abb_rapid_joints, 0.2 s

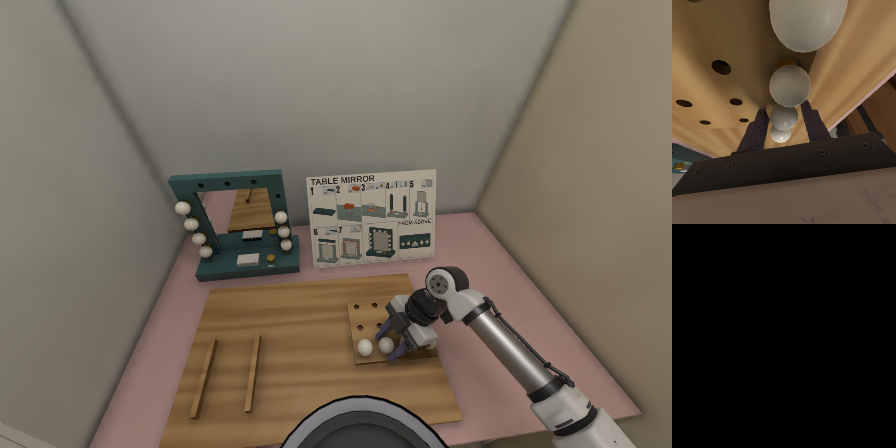R joints 86 72 -99 127 100 -92 -84, 520 -32 54, -31 39 -87, -79 -62 1, 46. Torso joints 672. Base. Head 15 42. Camera 251 22 670, 72 19 -67, 26 -97 0
MoveAbsJ [85.6,71.8,-99.1,127.2,99.8,-91.6,-84.3], vmax, fine, tool0;
g_MoveTo 45.7;
Set_torso [672.1];
Set_base [0.0,0.0,0.0];
Set_head [15.1,42.1];

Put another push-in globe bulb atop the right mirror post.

MoveAbsJ [85.4,72.0,-99.1,127.4,99.5,-91.6,-83.9], vmax, fine, tool0;
g_MoveTo 5.7;
Set_base [0.2,0.1,0.0];
